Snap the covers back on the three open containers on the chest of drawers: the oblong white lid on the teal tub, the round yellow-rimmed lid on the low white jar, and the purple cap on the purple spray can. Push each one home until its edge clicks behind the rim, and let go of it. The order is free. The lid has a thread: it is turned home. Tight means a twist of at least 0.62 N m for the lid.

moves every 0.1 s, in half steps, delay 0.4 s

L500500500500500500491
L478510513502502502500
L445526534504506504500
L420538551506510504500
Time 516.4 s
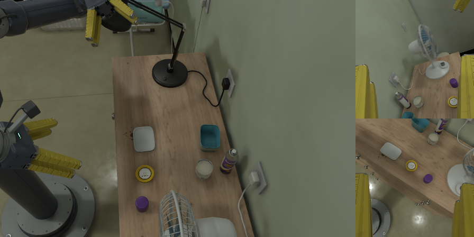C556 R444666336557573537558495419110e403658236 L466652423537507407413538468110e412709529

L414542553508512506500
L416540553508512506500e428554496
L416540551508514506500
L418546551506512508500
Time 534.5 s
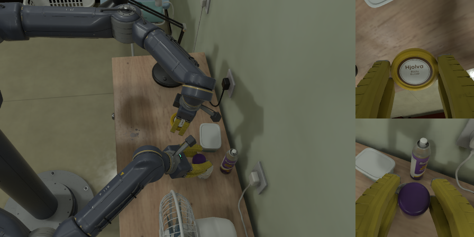C556 R542726362574558535543501410042e432708288 L521720396486598514477511403062e472666452

hold
hold
hold
R518500507
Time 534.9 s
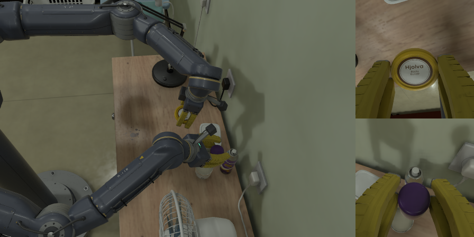C556 R553720366575558532539500408042e438701299 L523717399485598514483512402062e472664452

R537500515
R549500520
R551502520
R551504518
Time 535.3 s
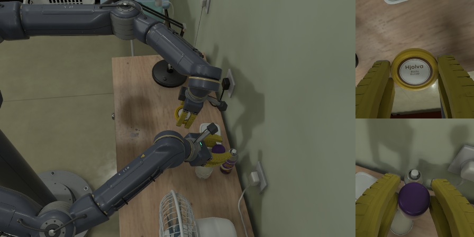C556 R554720366576557532539500408042e439700300 L523717399485598514483512402062e472664452

R547506518 L500500500500498500500
R532516513
R520528509
R510534504
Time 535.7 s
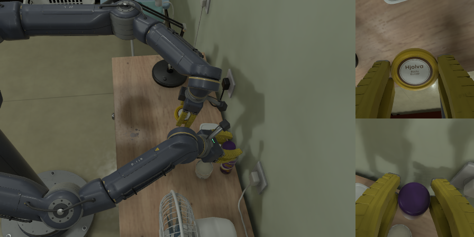C556 R566721371575558532539500408042e443694314 L523718399485598514483512402062e472664452

R504532502
R500526498
R500522498
R500516500
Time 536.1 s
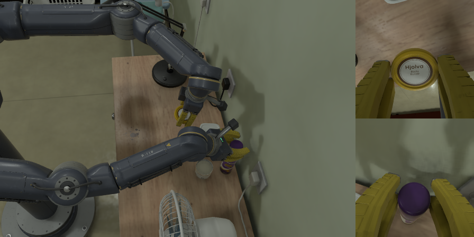C556 R570726373575558532539500408042e444692325 L523717399485598514484512402062e472664452

R500512502
R500508500
hold
hold
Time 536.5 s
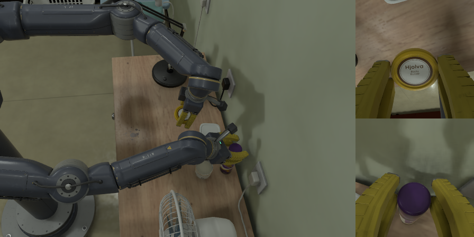C556 R570730373576557532539500408044e443694326 L523717399485598514484512402062e472664452

hold
R500506500
R500512500
R500516500
R500522500
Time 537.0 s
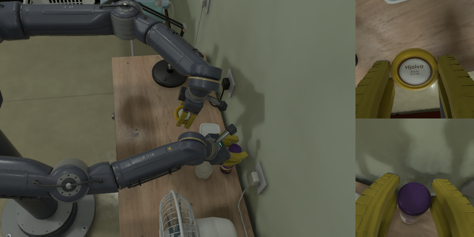C556 R570731373575557532539500408044e443694327 L523717399485598514484512402062e472664452

R500528500
R500532500
R498532498500502502500 L502502500
R498532498
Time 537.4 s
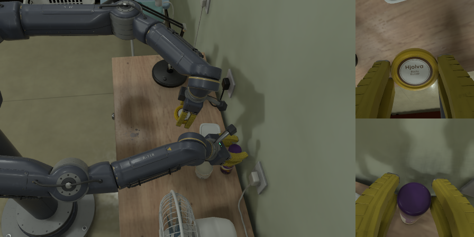C556 R570732373576557532539500408044e443694327 L523717398485598514484512402062e472664452

hold
hold
R498516500
R498502500500500502521
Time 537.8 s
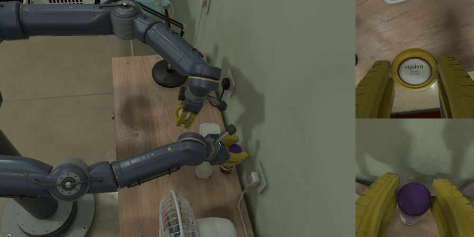C556 R570732373576556532539500408045e443695327 L522717398485598514484512402062e472664452

R500500500500500502500
hold
hold
L500500500
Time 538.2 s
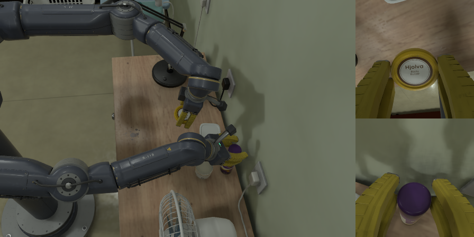C556 R570732373576557532539500408044e443695327 L523718399485598514484512402062e472664452

hold
hold
hold
R482496491
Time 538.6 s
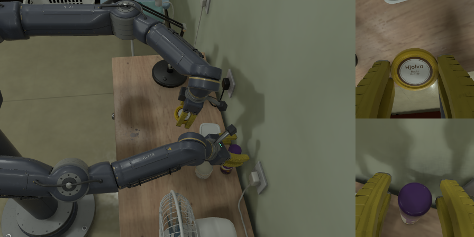C556 R570732373576557532539500408066e443694327 L523718398485598514484512402062e472664452

R459498483500500500522
R435508472500498500500
R421520475500496500500
R417542475502492498500
R421562479502488498500
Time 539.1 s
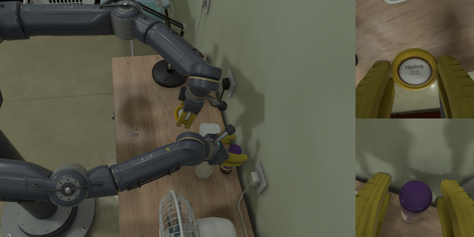C556 R566731371576557531538500408066e442698319 L523718399485598514484512402062e472664452

R427572483502486498500
R433568486502488498500
R446556490502490498500
R460542493502492498500
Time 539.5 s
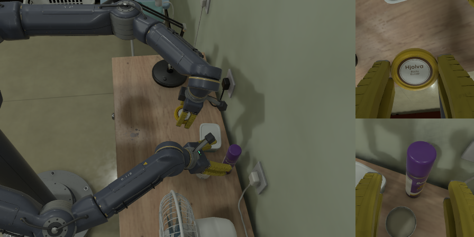C556 R548741366575556536544499410089e433712298 L523718399485598514484512402062e472664452

R478522497
hold
R500500500
hold
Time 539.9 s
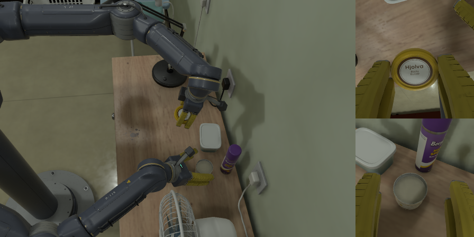C556 R538751364573554541549500413089e425723290 L523718399485598514484512402062e472664452

R502502502
R512516508
R522530513
R529538515
R527538517
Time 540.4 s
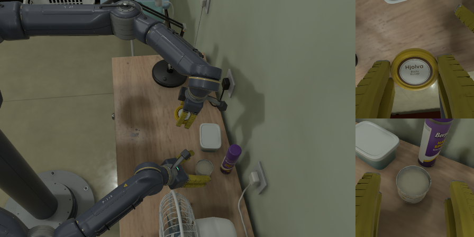C556 R538752364573554541549500413089e424723289 L523718398485598514484512402062e472664452

R525534515
R520528513
R516522509
R512516506
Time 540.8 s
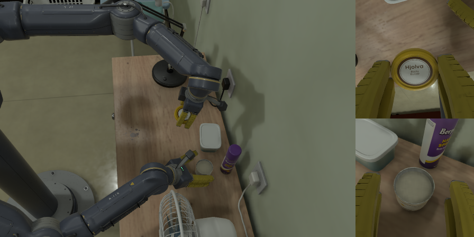C556 R543759367573554542550500413089e426724297 L523718399485598514484512402062e472664452

R506508504
hold
hold
R500500498500500500461
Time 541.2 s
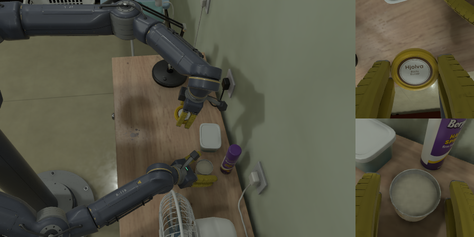C556 R547764369573554542550500413089e428724303 L523718399485598514484512402062e472664452

hold
hold
hold
hold
hold
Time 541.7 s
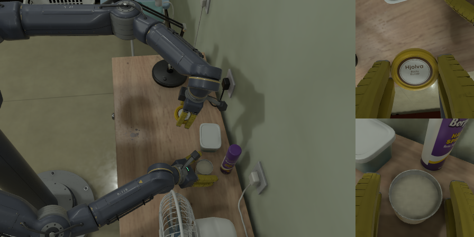C556 R547764369573554542549500413088e428724303 L523718399485598514484512402062e472664452

hold
hold
hold
hold
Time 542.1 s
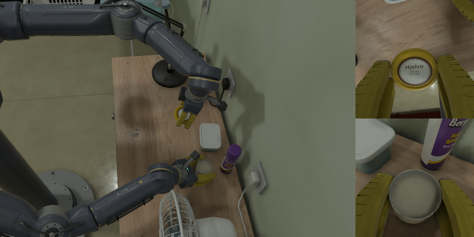C556 R547764369573554541549500413060e428724303 L523718399485598514484512402062e472664452

R496488502500498500500
R488478502500494500500
R468476503500486500500
R448486506500478500500
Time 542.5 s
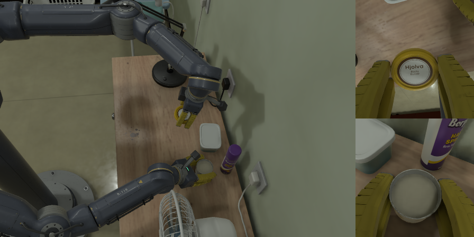C556 R546764369573555541550500413059e428724303 L523718399485598514484512402062e472664452

R442496506502476500500
R444498506502476500500
R450500506500478500500
R458502505500482500500
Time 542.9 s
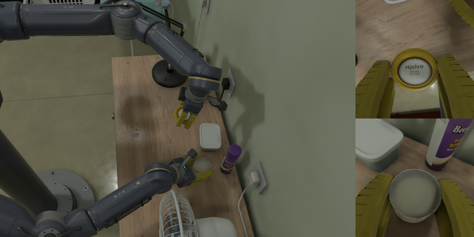C556 R540761369569555547557499418059e426723296 L523718399485598514484512402062e472664452

R470510505500486500500
R480516503500490500500
R490518500
R496516500500498502526
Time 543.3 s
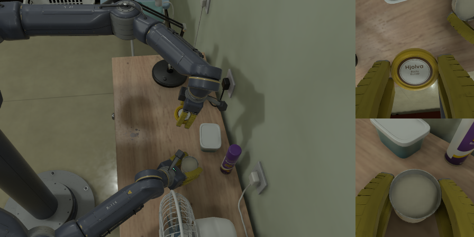C556 R530761370561554557568500427059e423724287 L523718399485598514484512402062e472664452

hold
R500504500500500500500
hold
hold
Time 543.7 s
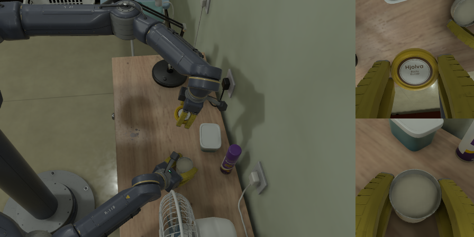C556 R527764371559555560572500430059e422725287 L523718398485598514484512402062e472664452

hold
hold
hold
hold
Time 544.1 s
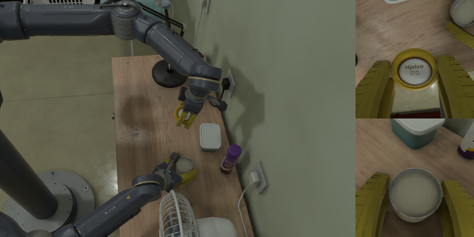C556 R527765371558555560572500430083e422725287 L523718399485598514484512402062e472664452

hold
R486496486 L502506494502490494500
R471492469502500500500 L504512486502478490500
R458486453506500496500 L503520478502470488500e500512494
R454482452512498490500 L505522474502470488500
R461484461516496485500 L503526468500470490500
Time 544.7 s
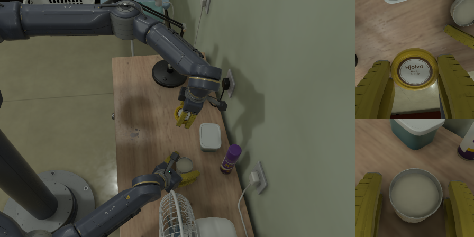C556 R526764370559555560572500430086e421725285 L523718398486598514487512402062e472664452

R477486473517496483500 L501530462498470490500
R485488482519496483500 L501538458498470490500
R487488484521496483500 L498540452496470490500
R489488484521496481500 L498544444494472492500e499534472
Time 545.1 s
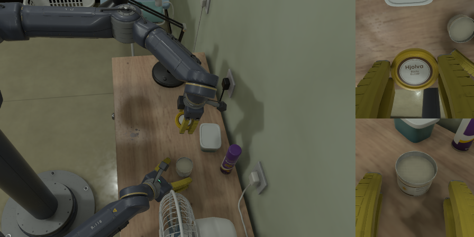C556 R518761361561547564572500431086e411729273 L524722393491599513510513401062e472668450

R489490484519496481500 L498548442492472492500
R487488484519498483500 L498548440490470492500
R488486486519498483500 L498548442492472492500
R488488486519496481500 L498540450492476494500e495526474
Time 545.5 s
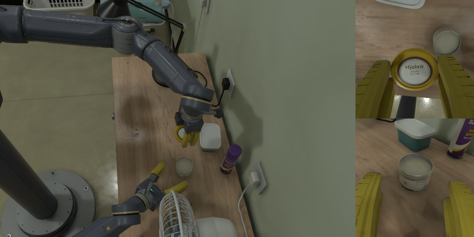C556 R515758357564527572574501433086e404734270 L523732381495600507534509406062e472676444

R489488484519496481500 L499532460494482494500
R494494490514498488500 L499518478496490496500
R498496498
hold
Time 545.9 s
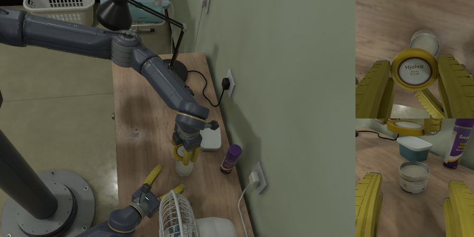C556 R512756353565509576576501435086e395746275 L523741370499600501552502414062e471684438

hold
L506518504
L512534508
L512544510
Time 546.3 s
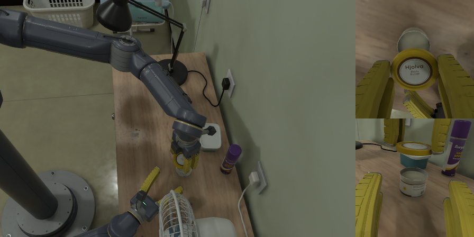C556 R512755353564503576576500436086e392750280 L523743368500600500554500416062e470686437

L510542508
L508538506
L504534502
L500530500
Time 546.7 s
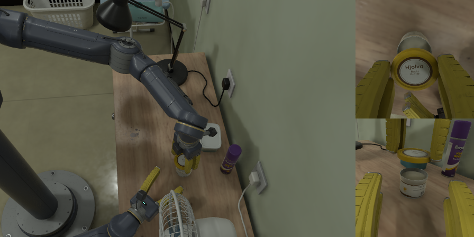C556 R512755353564503576576500436086e392750280 L525749369500600500554500416062e470688436

L500524500
L500518500
L500516500
L498516500
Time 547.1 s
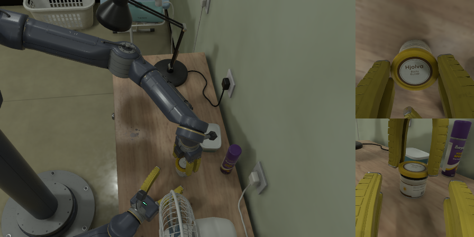C556 R512755353564503576576500436086e392750280 L526757370500600500554500416062e469693435

hold
hold
L498520500
L498524500500506500500
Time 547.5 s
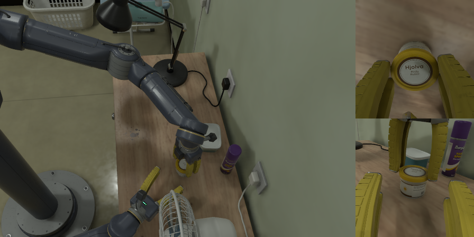C556 R511755353564503576576500436086e392750280 L526757370500600500554500416063e469693434

L498526500500540500500
L498526500500580500500
L498524500500600500500
L498524500500604498500
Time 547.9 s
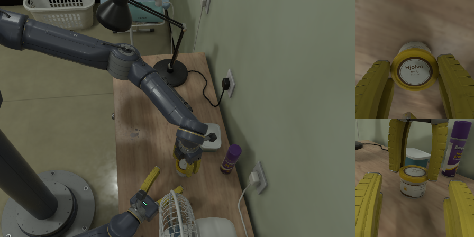C556 R511755353564503576576500436086e392750280 L526757370500600500553500415063e469693434

L496524500500604498500
L496524500500604500500e500502502
L496524500500604500500e500504500
L496524502500604500500
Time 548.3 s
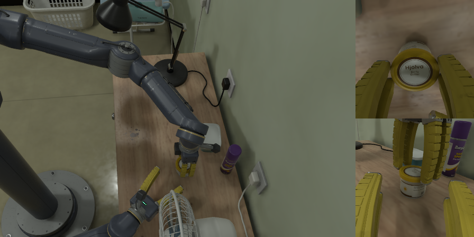C556 R511755353564503576576500436086e392750280 L526758370500600500491500400064e470689434

L498524502500604500500
L498524502500604500500
L498524502500604500500
L498524502500606500500
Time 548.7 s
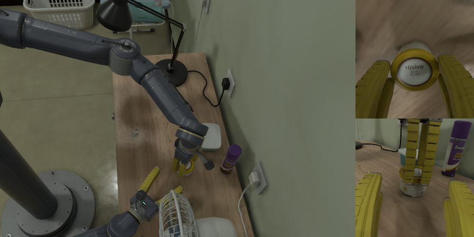C556 R511755353564503576576500436086e392750280 L526758370500600500426500433064e470687434

L498524502500604500500
L498524504500604500500
L500524504500604500500e498506500
L500524504500606500500e498508498
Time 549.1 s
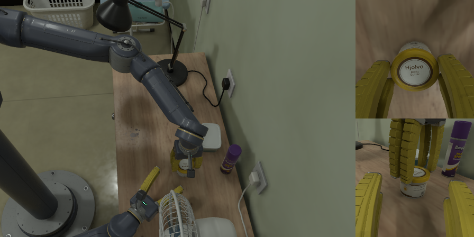C556 R511755353564503576576500436086e392750280 L526758369500600500401500511064e471683434

L500524502500604500500
L500524502500604500500
L500524502500604500500
L500522502500598502500
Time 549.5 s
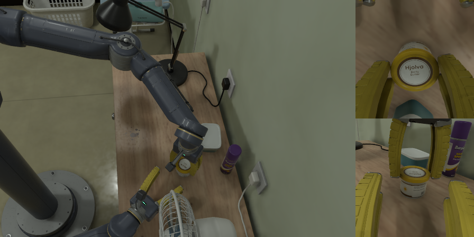C556 R511755353564503576576500436086e392750280 L526758370500600500428500569064e471681434

L502512502500564502500
L502502502
L500500502
hold
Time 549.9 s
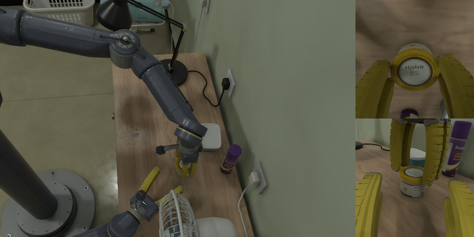C556 R511755353564503576576500436086e392750280 L526758370500600500499500600064e471678434

hold
L500502500
L500502500502500500518
hold
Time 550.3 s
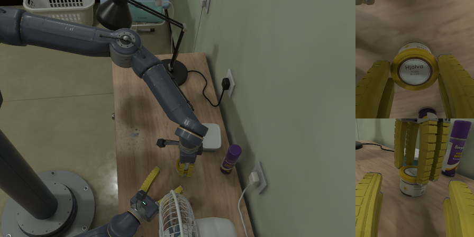C556 R512755353564503576576500436086e392750280 L526758370500600500504500600063e472677434

hold
hold
L500498500
hold
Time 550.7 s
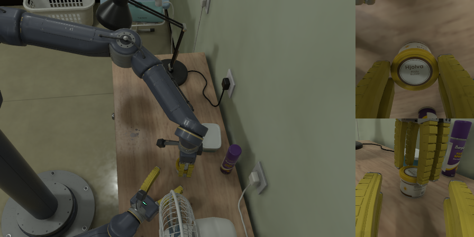C556 R512755353564503576576500436086e392750280 L526758370500600500504500600064e472677433

L500498500500494500500
L500500500500456500500
L500500500498416500500
L500502500498394500500e498518506
